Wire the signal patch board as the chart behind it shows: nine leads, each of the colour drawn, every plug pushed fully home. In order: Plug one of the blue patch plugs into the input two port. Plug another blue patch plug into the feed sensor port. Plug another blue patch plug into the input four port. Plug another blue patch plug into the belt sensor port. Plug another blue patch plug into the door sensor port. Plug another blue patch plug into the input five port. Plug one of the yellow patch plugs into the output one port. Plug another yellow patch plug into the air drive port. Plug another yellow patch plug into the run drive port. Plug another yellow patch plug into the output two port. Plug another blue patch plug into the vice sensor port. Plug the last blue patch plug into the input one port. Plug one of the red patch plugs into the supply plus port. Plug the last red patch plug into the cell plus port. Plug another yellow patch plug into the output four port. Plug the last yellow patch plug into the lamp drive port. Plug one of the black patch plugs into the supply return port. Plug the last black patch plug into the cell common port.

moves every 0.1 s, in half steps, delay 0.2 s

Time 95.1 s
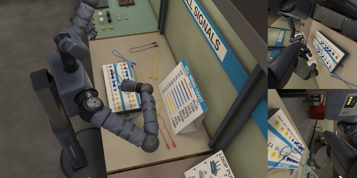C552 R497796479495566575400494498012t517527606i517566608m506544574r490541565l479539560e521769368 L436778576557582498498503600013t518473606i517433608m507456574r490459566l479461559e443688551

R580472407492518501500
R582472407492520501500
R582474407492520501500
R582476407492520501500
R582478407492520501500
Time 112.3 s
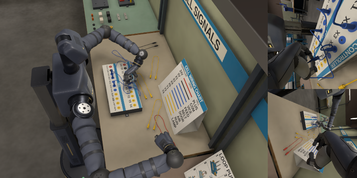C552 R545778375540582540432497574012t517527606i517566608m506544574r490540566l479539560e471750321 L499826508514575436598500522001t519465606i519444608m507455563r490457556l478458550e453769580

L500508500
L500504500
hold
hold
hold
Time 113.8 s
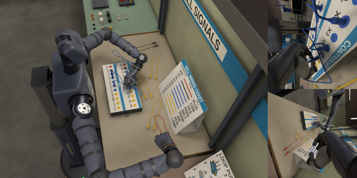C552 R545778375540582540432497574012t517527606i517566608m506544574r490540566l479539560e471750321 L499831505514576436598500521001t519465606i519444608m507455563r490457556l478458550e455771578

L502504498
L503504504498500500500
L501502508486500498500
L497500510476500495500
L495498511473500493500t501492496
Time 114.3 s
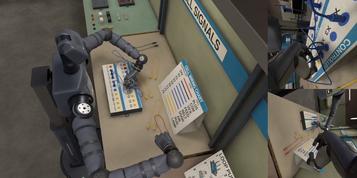C552 R545778375540582540432497574012t517527606i517566608m506544574r490540566l479539560e471750321 L499832505514573433598500521001t519465606i519444608m507455563r490457556l478458550e454772578

L496498514473500493500t501490495i501509494
L494498513482500498500t502489494i502511493
L494500513t502490495i502510494
L494502513t502489495
L494504513500500500500t502487493i503512492
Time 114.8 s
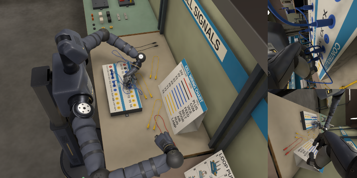C552 R545778375540582540432497574012t517527606i517566608m506544574r490540566l479539560e471750321 L498830507517559421598500521000t519465606i519444608m507455563r490457556l478458550e449774580

Lt502486492i503513491
L500504504t502484491i503515490
L502506500
hold
L500504500t503484491i503515490
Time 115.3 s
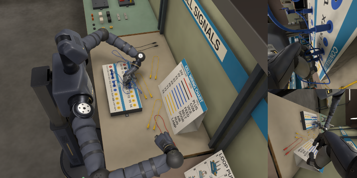C552 R545778375540582540432497574012t517527606i517566608m506544574r490540566l479539560e471750321 L498831509517558421598500521000t519465606i519444608m507455563r490457556l478458550e448774580

hold
hold
hold
L498508500502500502500t503482489i504517488
L496514501501500504500t504479487i505519486
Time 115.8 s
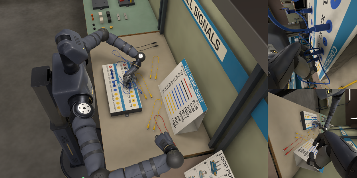C552 R545778375540582540432497574012t517527606i517566608m506544574r490540566l479539560e471750321 L498831509517558421598500521000t519465606i519444608m507455563r490457556l478458550e448774580

L498518502501500506500
L500518502503500508500i505520485
L500520502503500508500
L500520504503500508500
L498520504503500508500
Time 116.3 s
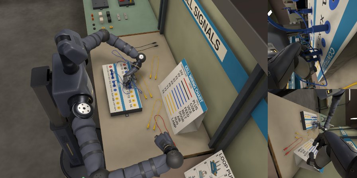C552 R545778375540582540432497574012t517527606i517566608m506544574r490540566l479539560e471750321 L498833509514560421598504521000t517464606i518444608m507455563r490457556l478458550e450775579

L498518504503500508500
L500518504503500506500t504479487
L500518504501500504500
L499516506500500500500e502498500
L497514506499500494500
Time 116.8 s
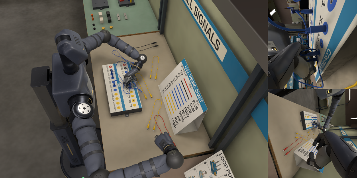C552 R545778375540582540432497574012t517527606i517566608m506544574r490540566l479539560e471750321 L498834509511562422597509521000t515464605i518443608m507455563r490457556l478458550e452776578

L498514504499500490500
L500516502499498490500
L500516502
L498516500502500502500
L498512500
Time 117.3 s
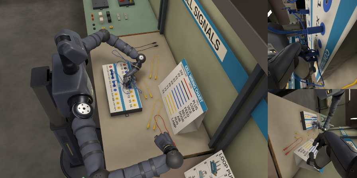C552 R544777375540582540432497574012t517527606i517566608m506544574r490540566l479539560e471750321 L498835509516559421598502521000t515464605i518443608m507455563r490457556l478458550e450775579

L498510500
L498508500
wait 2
L498502500
L498496500
L498492500
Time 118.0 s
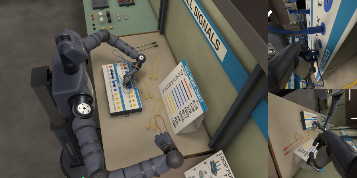C552 R545778375540582540432497574012t517527606i517566608m506544574r490540566l479539560e471750321 L498835509515560421598504521000t515464605i518443608m507455563r490457556l478458550e450775579

L498488500
L498484500
L500480500t504478486i505521485
L500482502
L500486502t504480487i505520486
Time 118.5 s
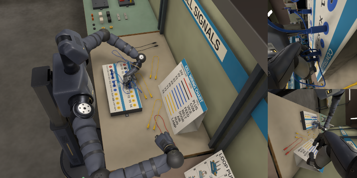C552 R545778375540583540432497574012t517527606i517566608m506544574r490540566l479539560e471750321 L498832509514560421598504521000t516464606i518444608m507455563r490457556l478458550e450774580

L500492500t503484491i503516489m500500499r500499499
Lt503488494i503512493m500499499
Lt502490494i502511493
hold
Lt502490495m500501501
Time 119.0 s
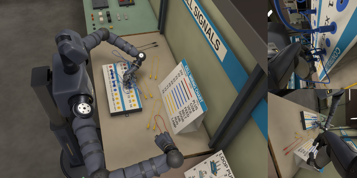C552 R545778375540582540432497573012t517527606i517566608m506544574r490540566l479539560e471750321 L498830509514560421598504521000t516464606i518444609m507454562r490456555l478458550e449773580

Li502510494
Lt502491496
Li502509495
Lr500500501
hold
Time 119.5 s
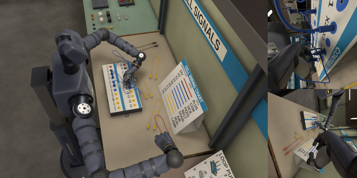C552 R545778375540582540432497574012t517527606i517566608m506544574r490540566l479539560e471750321 L498830509514560421598504521000t516465606i518444609m507455562r490456555l478458550e449773580

hold
Lt502492496
L501500504
L504500515
L506502519
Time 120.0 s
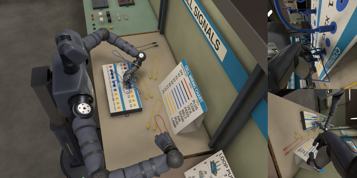C552 R545778375540582540432497574012t517527606i517566608m506544574r490540566l479539560e471750321 L498830509514560421598504521000t516465606i519444609m507455562r490456556l478458550e449773580

L505508511
L502512498
L501508490
L502502486
L502500486i501508495
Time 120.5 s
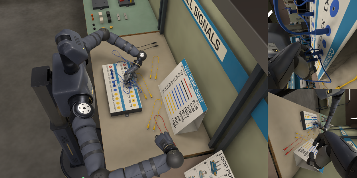C552 R545778375540582540432497574012t517527606i517566608m506544574r490540566l479539560e471750321 L499831511514560421598504521000t516465606i519444609m507455562r490456556l478458550e450774580

L504500486
L504500484
L504500484
L502500484
L502500486
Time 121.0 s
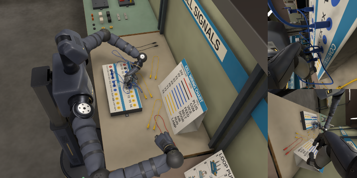C552 R545778375540582540432497574012t517527606i517566608m506544574r490540566l479539560e471750321 L500831507514560421598504521000t517465606i519444609m507455562r490456556l478458550e452774579

L504500486
L504500486
L504500484
L501496488
L500488496
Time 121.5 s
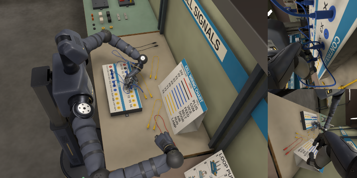C552 R545778375540582540432497574012t517527606i517566608m506544574r490540566l479539560e471750321 L501831504514560422598504521000t517465606i519444609m507455562r490456556l478458550e454775577

L499486508
L496492518
L493498523
L493500525
L493502525
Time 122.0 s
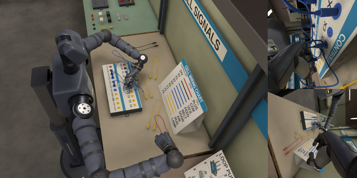C552 R545778375540582540432497574012t517527606i517566608m506544574r490540566l479539560e471750321 L500829505515560422598504521000t517465606i519444609m507455562r490456556l478458550e452774579

L493502521
L494500515
L497500510
L499500506
hold
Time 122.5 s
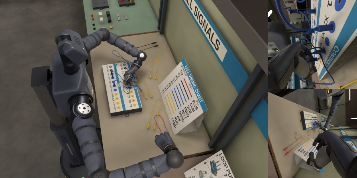C552 R545778375540582540432497574012t517527606i517566608m506544574r490540566l479539560e471750321 L498829510515560421598504521000t517465606i519444609m507455562r490456556l478458550e449773580

L500500502
hold
hold
hold
L500500496510500501500
L503500492522500505500
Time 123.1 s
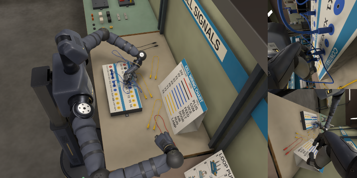C552 R545778375540582540432497574012t517527606i517566608m506544574r490540566l479539560e471750321 L498829511514560421598504521000t517465606i519444609m507455562r490456556l478458550e449773580

L503500488528500505500
L503502490528500505500
L503502490527500507500
L501502490525500507500e527482491
L499502494516500504500
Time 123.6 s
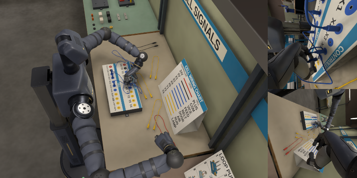C552 R545778375540582540432497574012t517527606i517566608m506544574r490540566l479539560e471750321 L499831509511577438598504522000t517465606i519444609m507455562r490456556l478458550e455770579

L499502494
L499504496
L499504496
L499504496
L497506492
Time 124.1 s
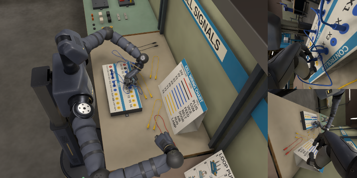C552 R545778375540582540432497574012t517527606i517566608m506544574r490540566l479539560e471750321 L499832508510582443597504522000t517465606i519444609m507455562r490456556l478458550e457769578

L497506492
L497506494
L500506498
L504504502496500498500
L501502506483500494500
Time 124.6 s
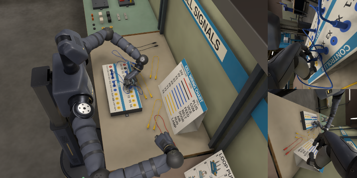C552 R545778375540582540432497574012t517527606i517566608m506544574r490540566l479539560e471750321 L499833506510582443597504522000t517465606i519444609m507455562r490456556l478458550e458770577

L499500510467500490500t502491496i502509495
L497500512460500485500
L497500510462500485500t501491496
L499502512477500491500t501490495i501511493
L499502512490500497500t502488494i501513492
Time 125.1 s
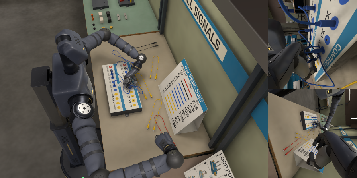C552 R545777375540582540432497573012t517527606i517566608m506544574r490540566l479539560e471750321 L498832507517562423598500521000t517464606i520444609m507455562r490456556l478458550e450774580

L499504512t502486493i501514491
L499504510t503485491i502516489
Lt503483490i503517488
L501506504t504483490
L502506502
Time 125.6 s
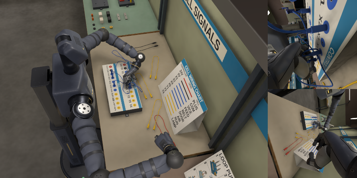C552 R545778375540582540432497574012t517527606i517566608m506544574r490540566l479539560e471750321 L498832509518558420598500521000t516464606i518444609m507455562r490456556l478458550e448774580

hold
hold
L500504502
hold
hold
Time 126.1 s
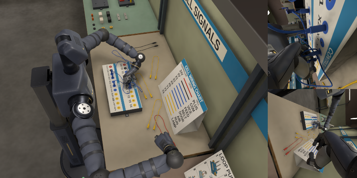C552 R545778375540582540432497574012t517527606i517566608m506544574r490540566l479539560e471750321 L498833509518558420598500521000t516464606i518444609m507455562r490456556l478458550e449774580

hold
hold
hold
hold
L500506502502500502500t504480487i505521484
L500508504503502504500t504479486
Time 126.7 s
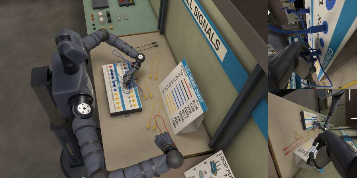C552 R545778375540582540432497574012t517527606i517566608m506544574r490540566l479539560e471750321 L498833509518558420598500521000t516464606i518443609m507455562r490456556l478458550e449774580

L501512504503502506500i505522483
L501516504503500508500
L501516504
L501516504503500506500
L501518504503500508500
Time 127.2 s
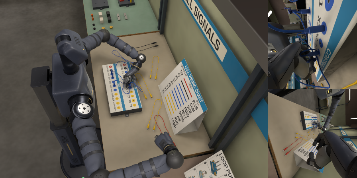C552 R545778375540582540432497574012t517527606i517566608m506544574r490540566l479539560e471750321 L498834509514560421598504521000t514463605i518443609m507455562r490456556l478458550e450775579

L499518506503500508500
L501518506503500506500
L503518504
L501516504500500498500
L499514506499500494500
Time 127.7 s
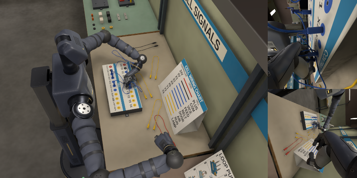C552 R545778375540582540432497574012t517527606i517566608m506544574r490540566l479539560e471750321 L498836510511562422597509521000t514463605i518443610m507455562r490456556l478458550e452776578

L501510504499500490500
L502510502499500488500
L502512502501498494500
L500512500502500502500
L500508500501500504500
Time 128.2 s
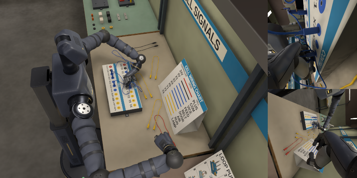C552 R544777375540582540432497574012t517527606i517566608m506544574r490540566l479539560e471750321 L498836510516559421598502521000t514463605i518443610m507455562r490456556l478458550e450776579

L498506500
L498504498
hold
hold
hold
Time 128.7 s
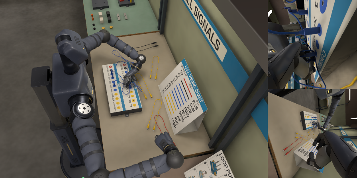C552 R545778375540582540432497574012t517527606i517566608m506544574r490540566l479539560e471750321 L498836510514560421598504521000t514463605i518443610m507455563r490456556l478458550e450776579

L500502500t506481488i505521484m500500501r500501500l500500501
L500502500500500500500t504492497i502510492m500501505r500502503l501501503
Lt504504500i500496497m500502508r500503507l501502507
L500496502t503509502i499491498m500502508r500502508l500502505
L499474508t502511502i499490499
L498446514500502498500t500507501m499499504l500500502
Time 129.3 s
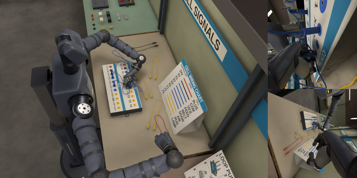C552 R545778375540582540432497574012t517527606i517566608m506544574r490540566l479539560e471750321 L498836510514560421598504521003t517467606i518439607m507458570r490460563l479460556e450776579

L500426518501508492500t500502499i500498500r500500502
L506420517500516486500
L511434511499530476500l501500501
L513454508498540468500
L516466502498542464500e523480495
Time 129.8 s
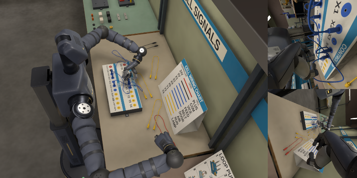C552 R545777375540582540432497573012t517527606i517566608m506544574r490540566l479539560e471750321 L499818514511559420599492508013t518473606i518433607m506457574r490460566l479460558e449768582

L516474500498542464500l500501501e525480493
L514480498498544464500
L514484498498544464500
L517486496499542462500
L517488494501542462500
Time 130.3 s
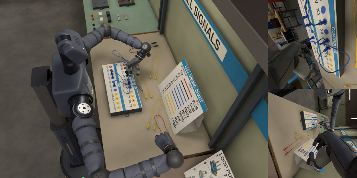C552 R545778375540582540432497573012t517527606i517566608m506544574r490540566l479539560e471750321 L502811514497555417586459470013t518473606i518433607m506457574r490460566l479461560e455764580

L515490496500544464500
L515492496498544464500
L515494492498542464500
L515494492499542462500
L515496494499542462500
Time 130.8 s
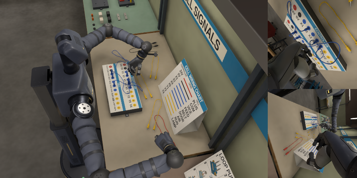C552 R545778375540582540432497574012t517527606i517566608m506544574r490540566l479539560e471750321 L506809513483558420548434442013t518473606i518433607m506457574r490460566l479461560e459763578

L515498494499542462500
L515500492500542464500
L515500492500542464500
L515500492499542462500
L513502492499542462500
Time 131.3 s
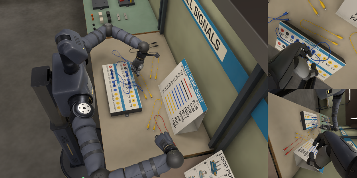C552 R545778375540582540432497574012t517527606i517566608m506544574r490540566l479539560e471750321 L510809511474565428496425434013t518473606i518433607m506457574r490460566l479461560e459762579

L511504491498542464500
L513506492498542464500
L513508492499542462500e481500510
L513510492499542462500e478500511
L511512493498542464500
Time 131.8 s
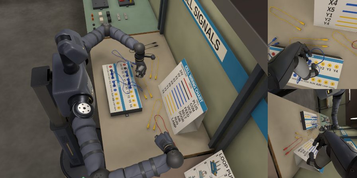C552 R545778375540582540432497573012t517527606i517566608m506544574r490540566l479539560e471750321 L514810509471574439445435447013t518473606i518433607m506457574r490460566l479461560e455763581

L511514493498542464500
L511516491497542461500
L511520491499542462500
L509524491499542462500
L509530493498542464500
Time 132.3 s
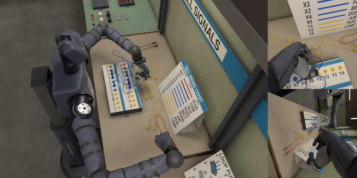C552 R545778375540582540432497574012t517527606i517566608m506544574r490540566l479539560e471750321 L517815507476583449411461478013t518473606i518433607m506457574r490460566l479461560e448765583

L509540495498542464500
L509548495498542464500
L507558495498538468500
L506568497497530471500
L504570499498516484500
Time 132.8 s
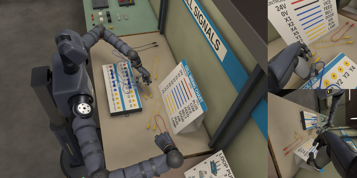C552 R545778375540582540432497573012t517527606i517566608m506544574r490540566l479539560e471750321 L520826505486588455402493517013t518473606i518433607m506457574r490460566l479461560e443771584

L500562500
L500536500500500498500
hold
L500500500500500500500
hold
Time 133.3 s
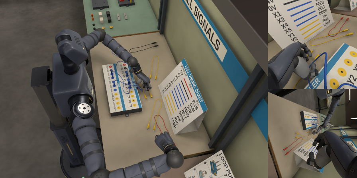C552 R545778375540582540432497574012t517527606i517566608m506544574r490540566l479539560e471750321 L521839505489589456403501524013t518473606i518433607m506457574r490460566l479461560e443776582

hold
L515500490504504499500
L529504477506510497500
L536514472510516497500
L534524472515520496500
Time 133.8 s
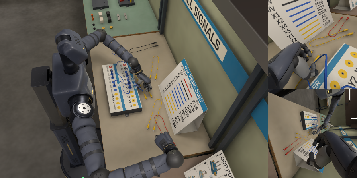C552 R545777375540582540432497574012t517527606i517566608m506544574r490540566l479539560e471750321 L524839503489590458404501528013t518473606i518433607m506457574r490460566l479461560e447777580

L519530478517522494500
L497536488517522494500e524502485
L486532496511516495500
L484528500506510497500
L488526499
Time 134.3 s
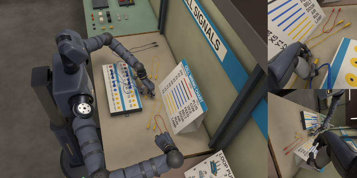C552 R545778375540582540432497573012t517527606i517566608m506544574r490540566l479539560e471750321 L527848499486595473411500545013t518473606i518433607m506457574r490460566l479461560e455779575

L496520500t500499500
L498512500500500500500
hold
hold
hold
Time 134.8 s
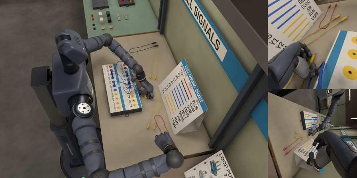C552 R545778375540582540432497573012t517527606i517566608m506544574r490540566l479539560e471750321 L525851498487596475412500547013t518473606i518433607m506457574r490460566l479461560e455780574

Lt500496500i500504500
Lt500495500
Li500505500
Li501505500
Lt500498500
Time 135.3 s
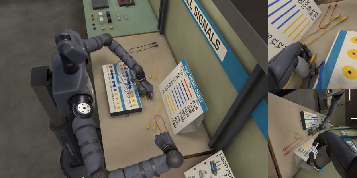C552 R545778375540582540432497574012t517527606i517566608m506544574r490540566l479539560e471750321 L525851498487596475412500547008t518470607i518436608m506457574r490460566l479461560e455781574

Lt500498500i501505500
Lt500501500i500501500
Lt501493497i501507497m500500499r500500498l500499499
Lt501485492i502513492m500500497r500500497l501500497
Lt502481489i503517489r500500497l501500497
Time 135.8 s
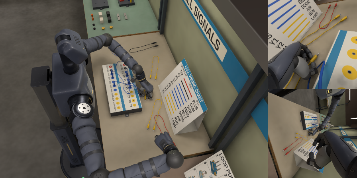C552 R545778375540582540432497574012t517527606i517566608m506544574r490540566l479539560e471750321 L525851498487596475412500547004t518468606i519442607m506457574r490460566l479461559e455781574

Lt502483491i503515491m500500497r500500497l501499497
Lt502483491m500500497r500500497l501500497
Lt502483491i503517490m500500497r500500497l500500498
Lt502483490m500500497r500500497l500500498
Li503518489m500500497r500499497l500500498
